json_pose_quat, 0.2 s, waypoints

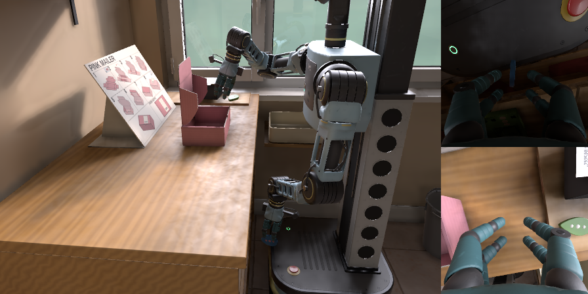R 421 -227 822, 31 -7 -95, -21 -98 0, 28, tips 19 -22 131, 19 22 131, -19 22 131, -19 -22 131. L 217 -9 316, 10 -4 -99, 31 95 0, 40, tips 19 28 131, 19 -28 131, -19 -28 131, -19 28 131. Base. Camera 284 1083 1181, 10 -90 -41, -99 -10 -3
{"right": {"position": [0.421, -0.227, 0.822], "rotation": [0.017, 0.982, -0.102, 0.157], "gripper": 0.028, "thumb": [0.019, -0.022, 0.131], "index": [0.019, 0.022, 0.131], "middle": [-0.019, 0.022, 0.131], "ring": [-0.019, -0.022, 0.131]}, "left": {"position": [0.217, -0.009, 0.316], "rotation": [0.053, 0.157, 0.986, -0.011], "gripper": 0.040, "thumb": [0.019, 0.028, 0.131], "index": [0.019, -0.028, 0.131], "middle": [-0.019, -0.028, 0.131], "ring": [-0.019, 0.028, 0.131]}, "base": [0.000, 0.000, 0.000]}

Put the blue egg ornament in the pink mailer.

{"right": {"position": [0.421, -0.227, 0.821], "rotation": [0.018, 0.982, -0.101, 0.158], "gripper": 0.027, "middle": [-0.019, 0.023, 0.131]}, "left": {"position": [0.220, -0.011, 0.306], "gripper": 0.032, "thumb": [0.019, 0.022, 0.131], "index": [0.019, -0.023, 0.131], "middle": [-0.019, -0.023, 0.131], "ring": [-0.019, 0.023, 0.131]}}
